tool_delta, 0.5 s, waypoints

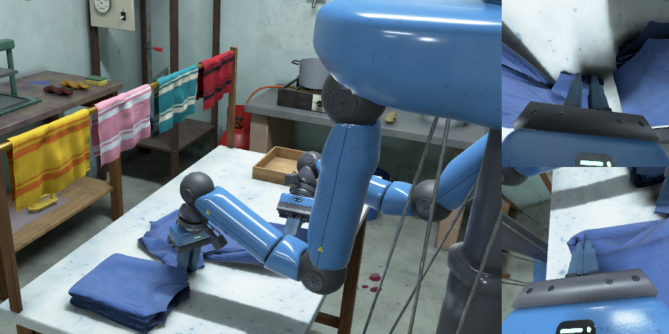R 122 694 1165, -27 62 -74, -93 3 36, 3. L -117 743 1124, -11 98 13, -80 -1 -61, 16. Base. Camera 759, 2 39 92, 100 -5 0

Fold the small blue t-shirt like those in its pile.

R500500500500500500497 L501499501501500500495 B500500500
